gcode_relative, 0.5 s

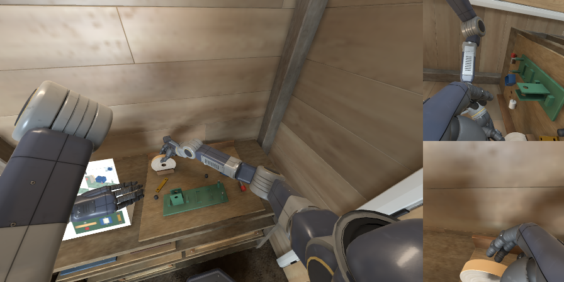R 651 110 971, 1 71 -71, 100 -1 0, 36, tips 15 21 124, 24 72 125, 6 73 125, -10 40 66, -22 39 60. L 410 213 1055, 66 -25 -71, 17 97 -19, 96, tips 15 12 123, 21 -106 124, 4 -106 125, -13 -107 122, -28 -104 102. Base. Camera 116 -19 1513, 73 -18 -66, -23 -97 0

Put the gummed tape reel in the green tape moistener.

T1 G91 G1 X0.2 Y-0.6 Z-10.3 A0.0 B0.0 C-0.2 S31.9
T1 M100 (thumb) 0.0 4.6 0.2
T1 M100 (index) 0.0 -4.1 0.1
T1 M100 (middle) 0.0 -3.1 0.0
